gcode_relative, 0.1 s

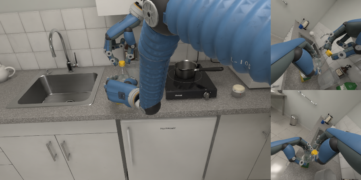R 915 -26 279, 2 0 -100, 70 71 1, 33, tips 26 46 198, 42 104 199, 11 104 199, -19 65 106. L 910 -15 170, 65 -72 -26, -74 -67 0, 56, tips 26 -31 198, 37 -112 200, 7 -113 199, -22 -109 193. Camera 252 498 648, 62 -56 -55, -70 -71 -6

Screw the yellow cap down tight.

T1 G91 G1 X0.0 Y-0.6 Z0.0 A-0.1 B-0.1 C4.2 S32.7
T2 G91 G1 X0.0 Y-0.5 Z-0.1 A0.0 B0.0 C0.0 S41.4
